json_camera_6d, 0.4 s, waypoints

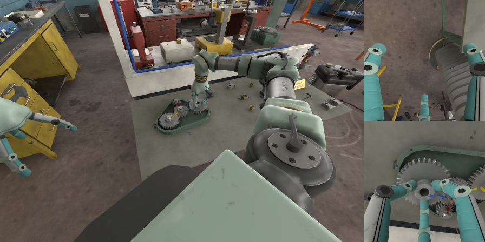R 92 -105 757, 0 64 76, -100 2 -2, 30, tips 0 -23 146, 20 11 146, -20 12 146. L -401 64 376, 0 65 76, 75 -50 43, 142, tips 0 82 147, 71 -41 147, -71 -41 147. Base. Head -41 50. Camera 609, 0 -64 -77
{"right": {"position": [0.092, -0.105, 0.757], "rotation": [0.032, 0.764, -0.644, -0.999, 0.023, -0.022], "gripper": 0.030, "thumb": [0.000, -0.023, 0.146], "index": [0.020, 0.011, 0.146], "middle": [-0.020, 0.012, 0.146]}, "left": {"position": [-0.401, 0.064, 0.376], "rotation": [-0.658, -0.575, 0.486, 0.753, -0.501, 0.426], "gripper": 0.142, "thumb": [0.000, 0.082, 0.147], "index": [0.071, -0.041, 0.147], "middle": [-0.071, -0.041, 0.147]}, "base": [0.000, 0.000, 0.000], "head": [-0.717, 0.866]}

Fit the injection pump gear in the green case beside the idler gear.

{"right": {"position": [0.092, -0.086, 0.777], "rotation": [0.032, 0.765, -0.644, -0.999, 0.023, -0.022], "gripper": 0.015, "thumb": [0.000, -0.001, 0.135], "index": [-0.006, -0.005, 0.128], "middle": [0.006, -0.004, 0.129]}, "left": {"position": [-0.401, 0.064, 0.375], "rotation": [-0.658, -0.575, 0.486, 0.753, -0.502, 0.425], "gripper": 0.142, "thumb": [0.000, 0.082, 0.147], "index": [0.071, -0.041, 0.147], "middle": [-0.071, -0.041, 0.147]}, "base": [0.000, 0.000, 0.000], "head": [-0.717, 0.865]}
